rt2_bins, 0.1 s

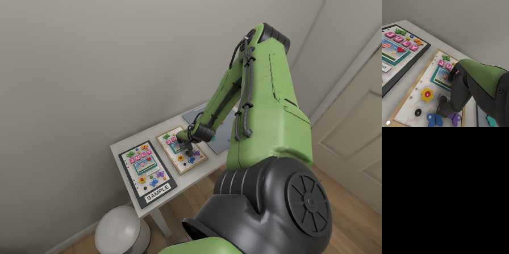R 384 -365 7, -5 12 -99, 94 -34 -9, 29, tips 16 16 107, 16 78 107, 6 43 74, -10 40 66. Base. Head -51 48. Camera 99 -61 626, 42 -52 -75, -78 -63 0

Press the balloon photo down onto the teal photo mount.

0 128 128 129 128 127 128 176 128 128 128 128 128 128 128 128 128 128 128 128 128 128 128 128 128
